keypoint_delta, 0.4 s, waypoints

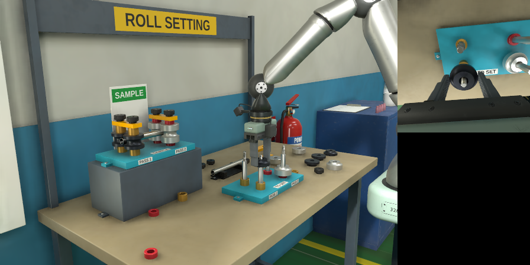R 181 307 1049, 0 100 0, 67 0 74, 58. Base. Camera 1272, -1 20 98, 100 3 0

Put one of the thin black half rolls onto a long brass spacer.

R500544500507500508494500493 B500500500
